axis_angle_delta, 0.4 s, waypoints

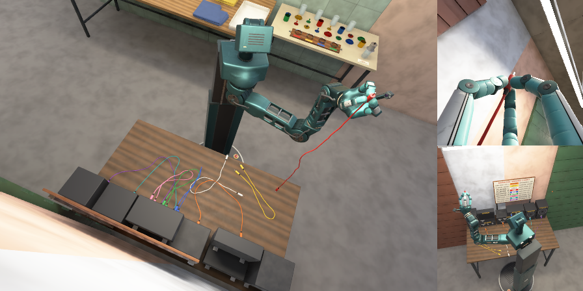R 444 231 951, 49 -40 77, -75 -64 14, 6, tips 0 -13 151, 8 5 150, -11 6 151. Base. Camera 807 -231 1374, -46 12 -88, 6 99 11

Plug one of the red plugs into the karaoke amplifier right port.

position: 0.0 0.0 0.0; gripper: 0.0; thumb: 0.0 1.3 -0.7; index: -1.5 -1.1 -1.1; middle: 1.8 -1.0 -1.2
base: 0.0 0.0 0.0
